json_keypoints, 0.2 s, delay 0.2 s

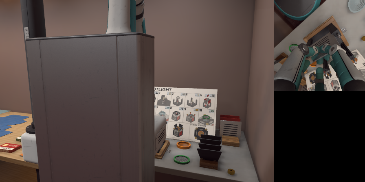R 388 50 975, 1 0 -100, 100 -2 1, 9, tips 0 -10 145, 11 -3 147, 7 12 147, -7 12 147, -10 -3 148. Base. Camera -491 -257 1262, 92 35 -17, 36 -93 -1
{"arm": {"points": [386.5, 50.0, 1094.9, 372.9, 50.0, 974.8, 402.3, 49.4, 975.1], "thumb": [0.0, -9.7, 144.8], "index": [11.0, -3.1, 146.7], "middle": [7.2, 12.0, 146.9], "ring": [-7.5, 12.4, 147.0], "little": [-10.4, -2.5, 147.6]}, "base": [0.0, 0.0, 0.000]}

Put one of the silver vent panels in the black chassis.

{"arm": {"points": [386.0, 50.7, 1044.4, 377.4, 50.7, 924.3, 397.3, 50.2, 924.5], "thumb": [0.0, -7.0, 143.8], "index": [7.9, 1.0, 144.3], "middle": [4.2, 6.1, 144.2], "ring": [-5.2, 7.1, 144.4], "little": [-6.5, 2.5, 144.6]}, "base": [0.2, 0.0, 0.000]}
